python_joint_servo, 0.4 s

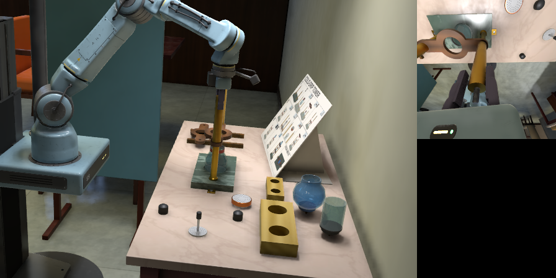R joints -23 34 -50 84 0 89 113, 587 -70 265, 0 0 -100, 21 -98 0, 34. Torso joints 417. Camera 670 -1548 702, -7 94 -35, 99 10 7
arm.servo_j([-0.404, 0.589, -0.867, 1.466, -0.001, 1.548, 1.972])
arm.gripper.move(0.034)
torso.move(0.417)

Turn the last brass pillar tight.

arm.servo_j([-0.247, 0.541, -0.580, 1.422, -0.138, 1.508, 1.183])
